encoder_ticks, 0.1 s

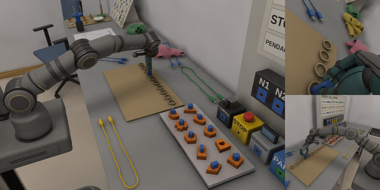R joints 2 62 30 47 7 57 -66, 622 204 53, 0 0 -100, 32 95 0, 9, tips 13 27 105, 20 48 106, 5 49 106. Torso joints 525. Base. Camera 246 -818 635, 25 79 -56, 93 -35 -7
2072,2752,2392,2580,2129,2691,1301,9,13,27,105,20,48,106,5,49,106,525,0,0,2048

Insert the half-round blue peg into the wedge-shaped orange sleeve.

2072,2752,2392,2581,2129,2691,1301,0,14,38,101,19,45,104,5,46,104,525,0,0,2048
